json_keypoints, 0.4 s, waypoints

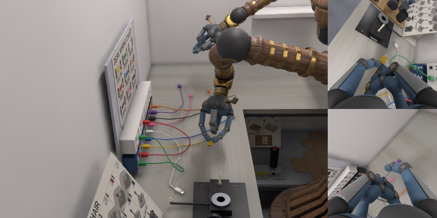R 701 -466 245, 78 5 -63, -63 -4 -78, 0, tips 0 27 136, 22 0 179, 0 -26 94, -23 1 179. L 578 188 118, 15 73 -67, 14 66 74, 0, tips 0 -27 137, 9 -9 176, 0 26 93, -11 -9 176. Base. Camera 508 1443 962, 17 -85 -49, -98 -17 -6
{"right": {"points": [608.1, -472.0, 320.2, 707.7, -466.0, 252.8, 695.2, -466.7, 237.2], "thumb": [0.0, 26.6, 136.4], "index": [22.1, 0.3, 178.9], "middle": [0.0, -26.0, 93.5], "ring": [-22.6, 0.5, 178.9]}, "left": {"points": [560.1, 101.5, 198.6, 579.2, 195.1, 125.3, 576.5, 181.9, 110.5], "thumb": [0.0, -26.9, 136.6], "index": [9.5, -9.2, 176.0], "middle": [0.0, 25.9, 93.5], "ring": [-11.2, -9.1, 176.2]}, "base": [0.0, 0.0, 0.000]}

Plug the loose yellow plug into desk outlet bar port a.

{"right": {"points": [608.3, -472.0, 319.8, 707.9, -466.1, 252.4, 695.4, -466.8, 236.8], "thumb": [0.0, 34.6, 120.7], "index": [21.7, -0.2, 178.2], "middle": [0.0, -25.0, 110.1], "ring": [-23.3, 1.3, 179.2]}, "left": {"points": [571.0, 124.8, 217.5, 611.5, 211.7, 144.6, 605.8, 199.6, 129.8], "thumb": [0.0, -33.9, 121.7], "index": [-10.5, -8.2, 162.2], "middle": [0.0, 24.5, 108.6], "ring": [8.8, -7.4, 162.5]}, "base": [-0.1, 0.0, 0.000]}
